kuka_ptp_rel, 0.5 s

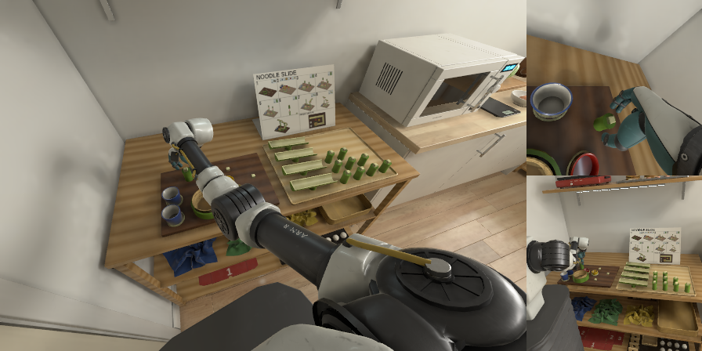R joints 56 -13 45 10 -67 -32, 685 -41 881, 0 -1 -100, 79 62 0, 50, tips 15 14 125, 24 79 125, 6 79 125, -10 40 66, -21 39 59. Torso joints 352. Base. Head -29 47. Camera 79 -40 1450, 57 -33 -75, -48 -88 2

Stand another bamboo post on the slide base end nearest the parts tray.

PTP_REL {A1 -11.63, A2 5.27, A3 25.88, A4 -3.23, A5 -11.79, A6 10.55}
